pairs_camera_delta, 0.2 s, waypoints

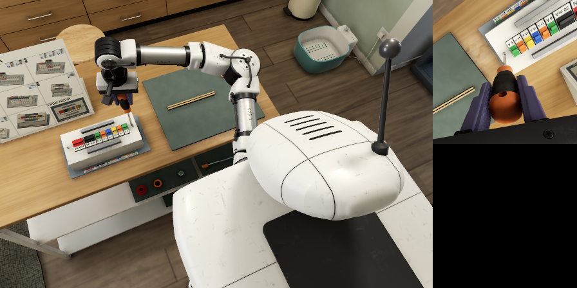R -295 -138 1017, -9 42 90, -99 5 -12, 31. Base. Camera 1118, 8 -44 -89

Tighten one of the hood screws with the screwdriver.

position x=+3 y=-1 z=+1 rotation rx=+2.3 ry=-12.5 rz=-26.0 grip=-10 | base forward=+0 left=+0 turn_left=+0.0
